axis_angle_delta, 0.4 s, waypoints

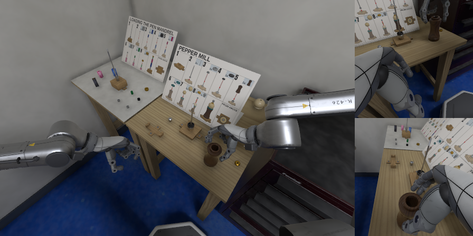R 410 -182 98, -13 39 -91, 95 31 0, 68, tips 12 9 134, 26 93 135, 7 93 135, -11 44 71. L 400 144 63, -39 -28 -88, -59 81 0, 27, tips 15 -21 122, 17 -81 123, 7 -47 80, -11 -43 71. Base. Camera 132 -8 624, 64 -7 -76, -11 -99 0

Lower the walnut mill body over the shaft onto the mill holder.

right position: 0.0 0.2 -0.4; rotation: -0.30 -0.78 -0.54 0.2; gripper: 6.5; thumb: 0.0 0.2 0.0; index: 0.0 -0.4 0.0; middle: 0.0 -0.4 0.0; ring: 0.0 0.0 0.0
left position: 0.0 0.0 0.0; gripper: 2.7; thumb: 0.0 0.1 0.0; index: 0.0 0.0 0.0; middle: 0.0 0.0 0.0; ring: 0.0 0.0 0.0
base: 0.0 0.0 0.0
